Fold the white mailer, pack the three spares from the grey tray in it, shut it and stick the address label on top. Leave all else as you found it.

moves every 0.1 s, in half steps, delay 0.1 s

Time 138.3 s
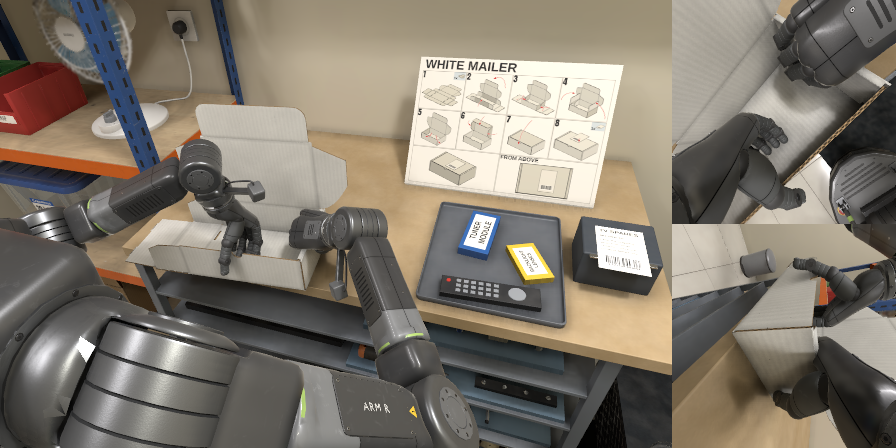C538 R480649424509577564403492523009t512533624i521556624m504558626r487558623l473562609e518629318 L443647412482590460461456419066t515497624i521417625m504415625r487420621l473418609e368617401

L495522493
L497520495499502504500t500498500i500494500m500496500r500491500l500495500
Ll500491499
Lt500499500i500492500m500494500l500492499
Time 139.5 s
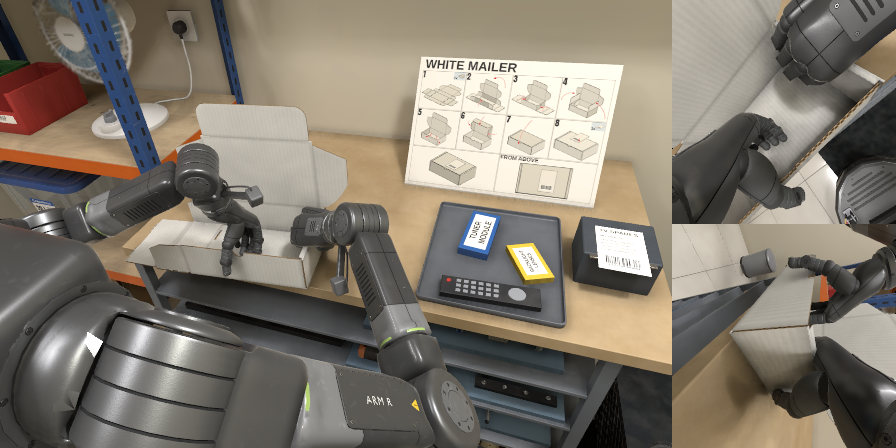C538 R481648425509578562403492524008t514534624i521557625m504558626r487558623l473562609e518629319 L443647412484593466460463416069t515495624i521412626m504410625r487411621l473409608e366617400

R498506498502498498500t500503499
R499500494497494497500i500498499 L498516500
R498494491490492498500 L498518500m499498501
R499492494477492503500i500497499 L498520500
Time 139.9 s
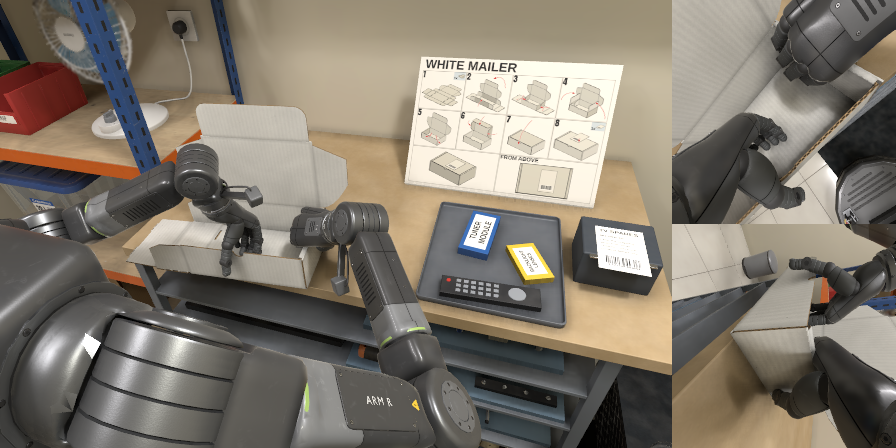C538 R481648424508578562403494521008t514534624i521557624m504558626r487558623l473562609e518628319 L443647412484593467460463416069t515495624i520412626m504410625r487411621l473409608e366617400

R498494498463494511500t499502499 Li501489499
R500496500456496513500 L496518499
R500498500454496515500i499496499 Li502488498
R500500500454496515500t500502500 Li502487498
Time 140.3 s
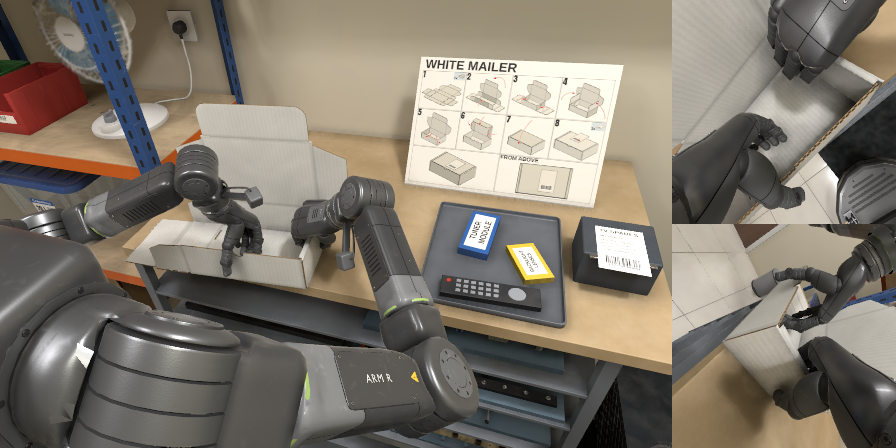C538 R480647422501591541402492520008t513534624i521557624m504558626r487558623l473562609e519624327 L443647412485593467460464416068t515495624i520413626m504411625r487411621l473409608e366618400

R500500500454494515500
R500502500456494515500t501502500i500496499 Li502487498m500497500
R502502500460496514500t503501501i501502501m500495500r500494499l500497500
R500502500476498509500t503500501m500494500r500493499l500496500 Li501486498
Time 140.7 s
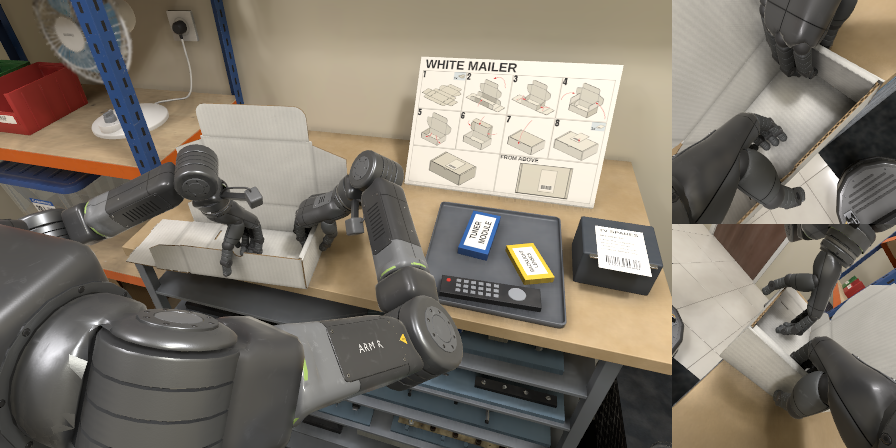C538 R480647421489599512403487519008t512534624i520556625m504558626r487558623l473561609e517618339 L443647412485593467460464416069t515495624i521412625m504411625r487411621l473409608e366618400

Rt502500500i501502501m500494500l500496500 Li501486499
Rt502514496i500495498m501498498r501497499l500494500 Lm500496501
Rt503529488i499487495m501495496r501496498
Rt505540479i499481491m501491494r501494497 Li501486498
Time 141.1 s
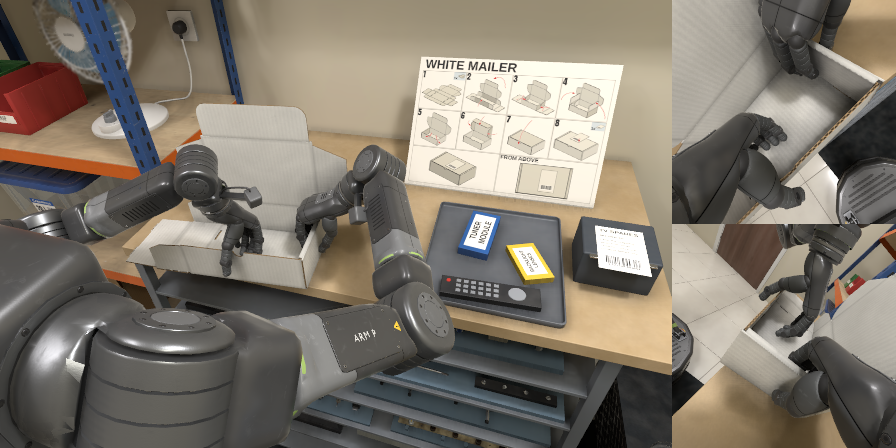C538 R480646421487599505403486519005t514535625i521556625m504555626r487554622l472555609e515616343 L443647412485593467459464416069t515495624i521412625m504410625r487411621l473409608e366618400

Rm501490494
Rt505538479i497482492m501489494l501497499 Li501485498
hold
Rm500490495 Lm499497501
Ri493482491l501497499 Li501484498
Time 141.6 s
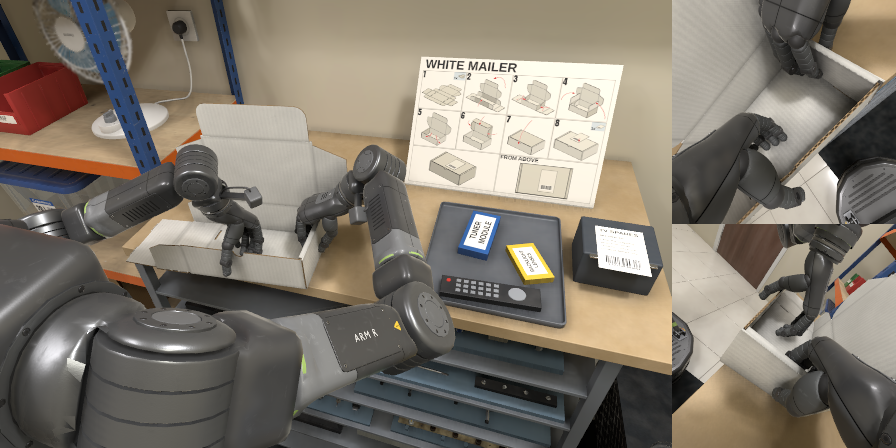C538 R480647421487599505403486519003t515536624i527554625m505554625r487554622l473555609e515616343 L443647412485593467459464416069t515495624i521412625m504411625r487411621l473409608e366618400

hold
R498508500497500493500
R498514502497502485500
R496520501494502478500
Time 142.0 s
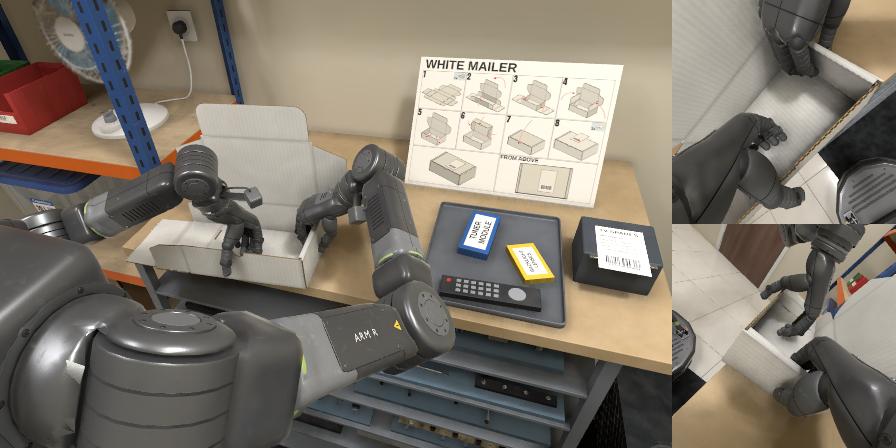C538 R480647421490599504402489519003t514537624i519555624m504554625r487554622l472554609e515616343 L443647412485593467459464416070t515495624i521411626m504410625r487411621l473409608e366618400

R496528501495502476500
R496534501493502474500 Li502484497
R496540501493502474500t507538480l500499500
R496546501491502474500
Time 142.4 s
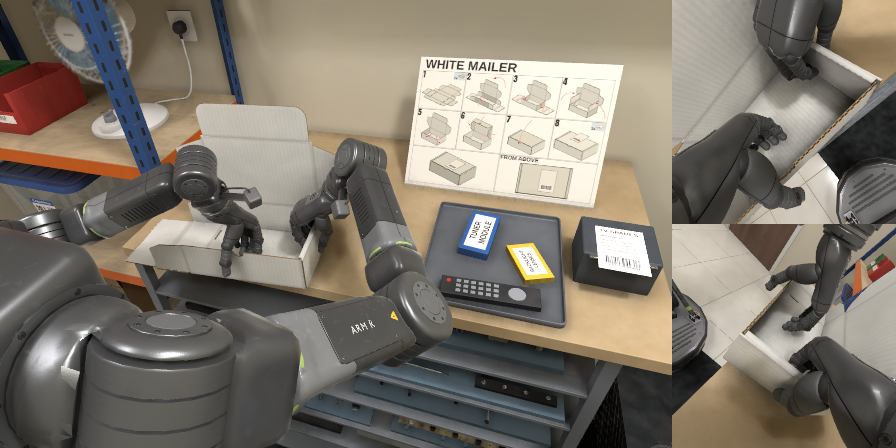C538 R480647421506600502402505520003t514536624i518554624m504554624r487553621l473552609e514613345 L443647412485593468459464416071t515495624i521409625m504409625r487411621l473409608e366618400

R498550502491502474500 Li501487498m500500501
R500550500492502480500 Li501488498
Li501488498m500501500
Li501489498
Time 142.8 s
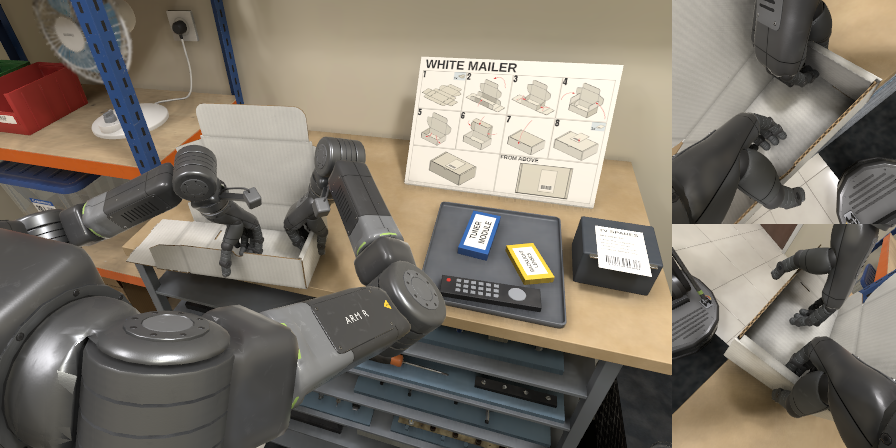C538 R479649421520598500404520520003t515535624i518552623m504552623r487551621l473552609e513612348 L443647412485593468459464416072t515495624i522409625m504409626r487411621l473409608e366618400

Lm500501500
Li500489499
Li500490499m500501500
hold
R504536499496502501500t505537482i501487494m501493497r501497499l500499500 L498512500493500505500i500490499
R505526497496500507500t504532486i502489496m501494498r501498499 L498496498491500506500i500491499
R505516497499500514500t503528488i502491497m500495499 L500474492490500508500e510470519
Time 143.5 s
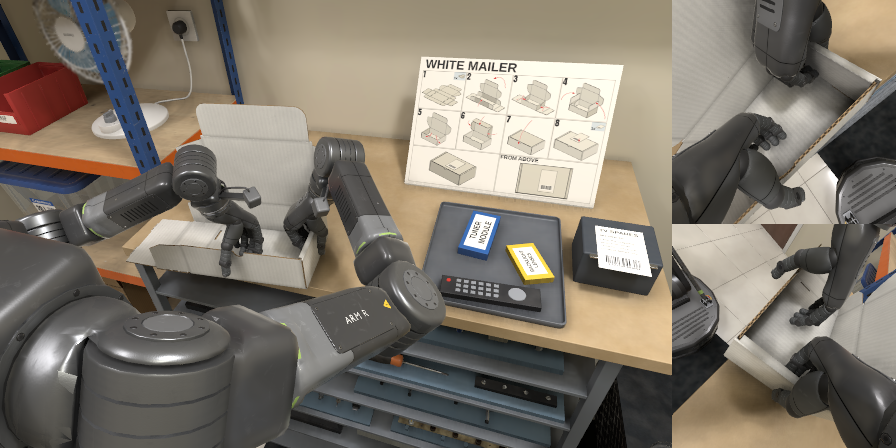C538 R479649421519598500404519520003t515534624i518552623m504552623r487551621l473552609e513612348 L443646412485593467459463416071t515495624i521408625m504410625r487411621l473409608e366618400

R507506497500500518500t503526490i502493498m500496499r500499500 L498448479495500505500i500495499e504448531
R505500495500502518500t502524491m500496499 L496434462502500500500i500505501e496438536
R503500495t501522492i500493497l500501500 L491450455i500509501e492450529
R501502496501500504500t501520493r501497499 L492474461i500508501e494466519
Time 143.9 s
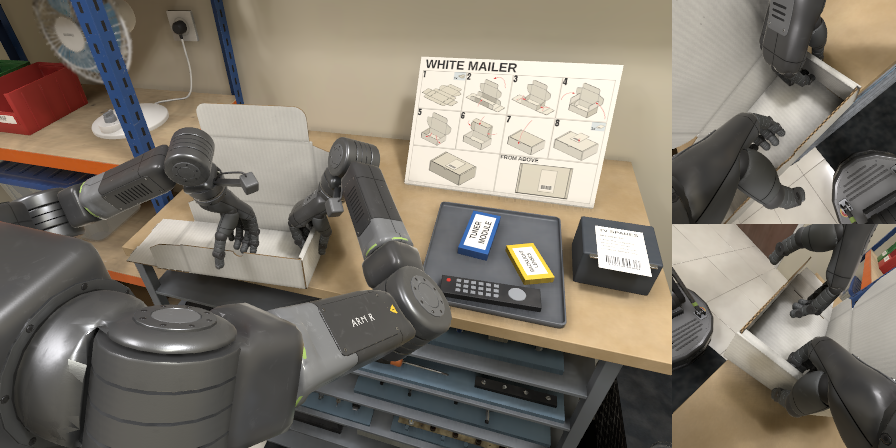C538 R480648421508600500402508520004t516535624i521554624m504554625r487553622l473552609e514613346 L443637407483592465460461417073t515495624i521404625m504410625r487411621l473409608e366610405

Rt501519493 L495492476i500505500e498482510
hold
Ri499492497
Rt501518493
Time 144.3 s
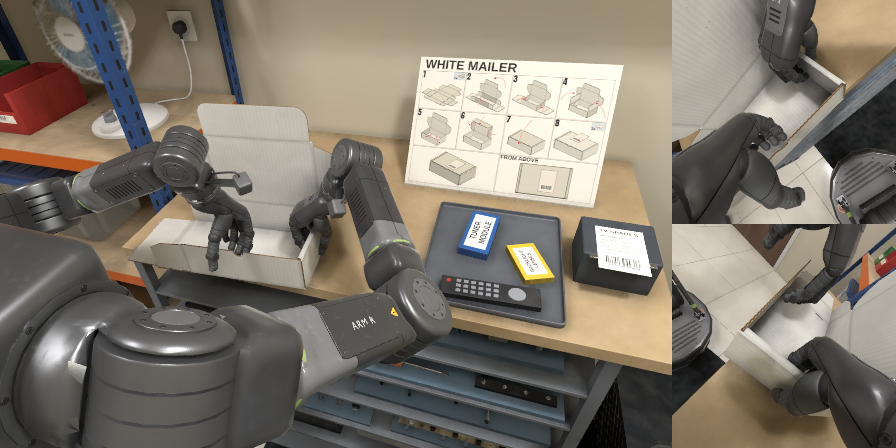C538 R480648421507600500402507519004t516535624i521555624m504554625r488553622l473552609e514613346 L442635403483592465460461417070t515495624i521411625m504410625r487411621l473409608e365606407

Rt501518494
hold
R498502498
R499502496 L498502498
hold
R499504496
hold
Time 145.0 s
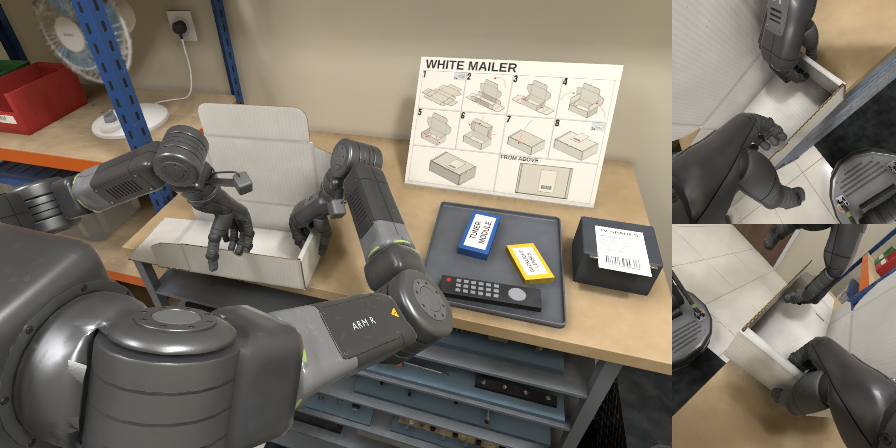C538 R480648421507600500402507519004t516535625i521555624m504554625r488553622l473552609e514614345 L442635403483592465460461417070t515495624i521411625m504410625r487411621l473409608e365606407

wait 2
L499502496
L497502493e497490503
L496502489e494484507
Rt500517494i500493497 L496502489e494480509
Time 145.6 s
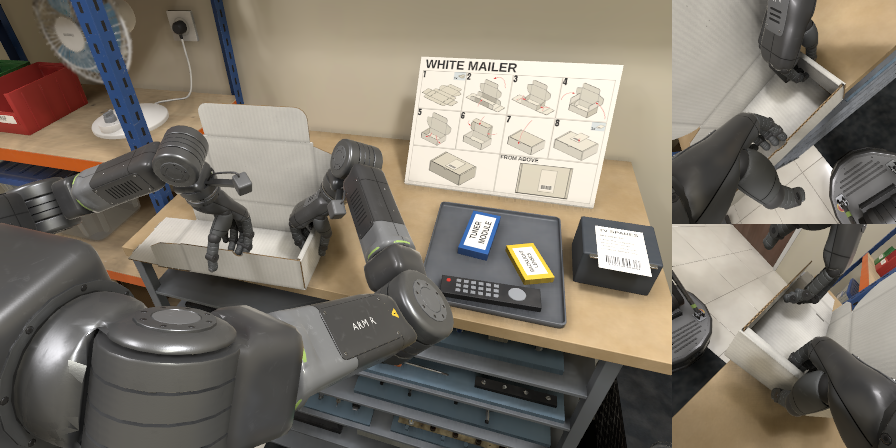C538 R480648420507600500402507519004t516535625i521555624m504554625r488553622l473552609e514614345 L442635403483592465460461417070t515495624i521411625m504410625r487411621l473409608e365605407

L499502487e496484507
L498500489e496484507
Le497488505
hold
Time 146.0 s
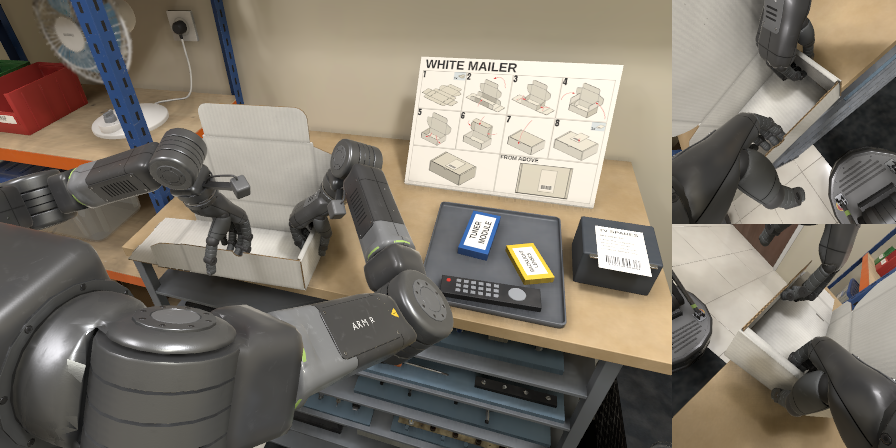C538 R480648420507600500402507519004t516535625i521555624m504554625r488553622l473552609e514614345 L441635401483592465460461417070t515495624i521410625m504410625r487411621l473409608e364602409

L498502498
hold
Li500503500
L505494497505500497500t500501500i500502501r500499500l500499500
L526472493515498485500e508466512
L552456488530498476500m500499500r500498500e523456515
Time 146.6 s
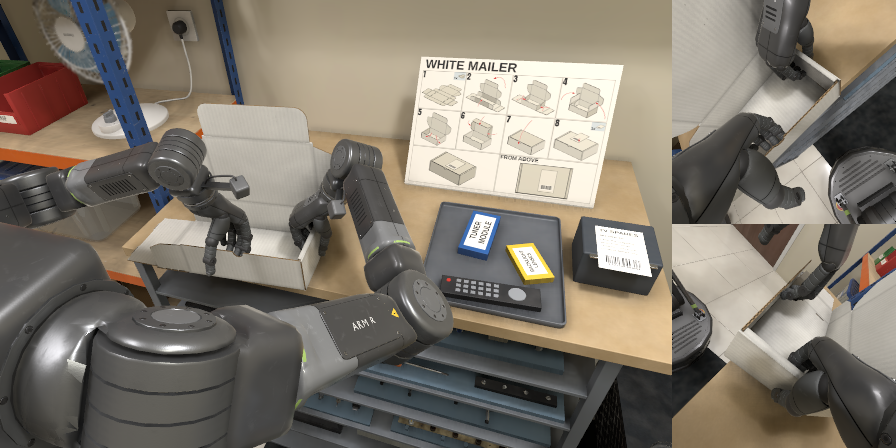C538 R480649420507600500402507519004t516535625i521555624m504554625r488553622l473552609e514614345 L441634401483592466460462416070t515495624i521410625m504410625r487411621l473408608e364601409

L575462485540496468500t500501500i499500500r500499500
Rm501494497 L592484479540496466500i500499499r500499500
L603502479540496464500i500498499
L594518483537496469500
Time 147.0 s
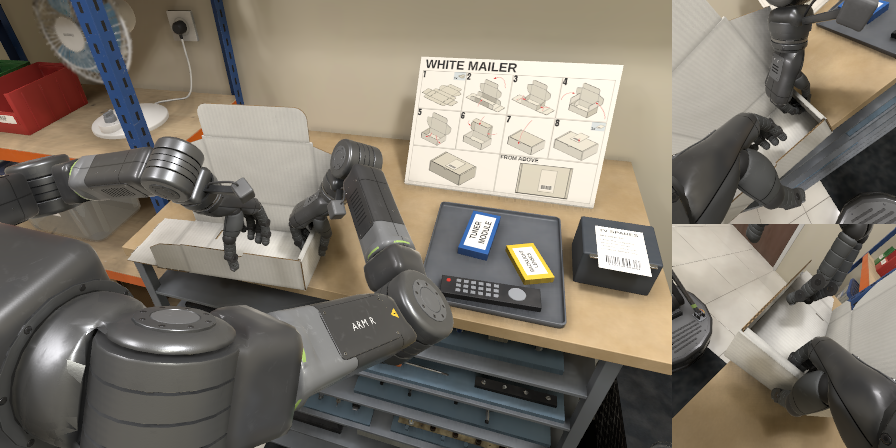C538 R480648420507600500402507519004t516535625i521555624m504554625r488553622l473552609e514614345 L456628399503599488457491410071t515496624i521411626m504410625r487409621l473409609e372596410

L557534490523496480500i500499500e538518486
L520540494510498492500
R498502500 L500528500
L496512499
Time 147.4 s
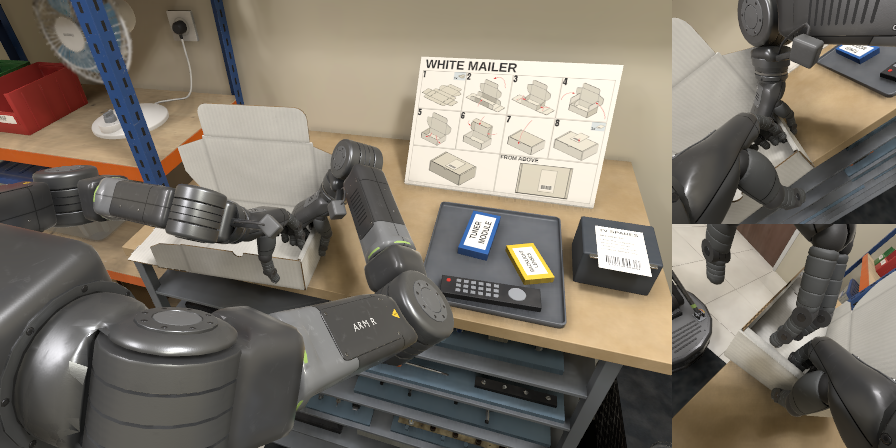C538 R480649420507600500402507519004t516535625i521555624m505554625r488553622l473552609e514614345 L469633397517598505460512409072t515497624i521409625m504410625r487409621l473409609e380600407

hold
hold
L498512500
L498518500
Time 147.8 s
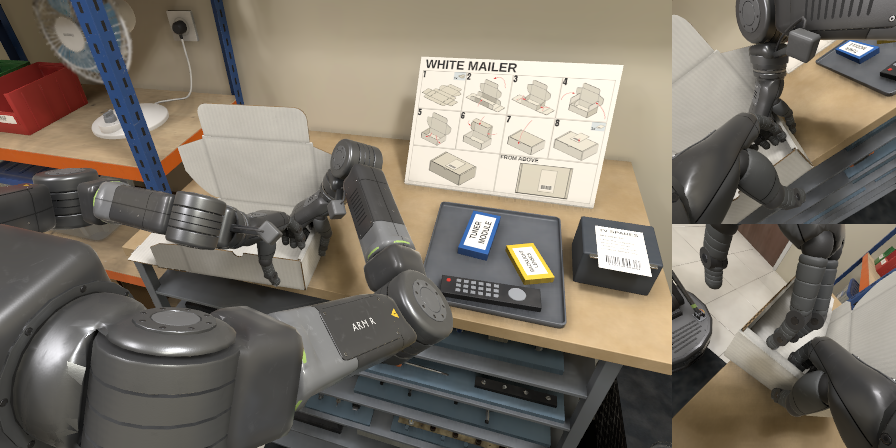C538 R480648420507600500402507519004t516535625i521555624m505554625r488553622l473552609e514614346 L469633397518598507460513410072t515497624i521409625m504410625r487409621l473409609e380600407

L498524500i500501501
L496530501
L496534501
L495538503
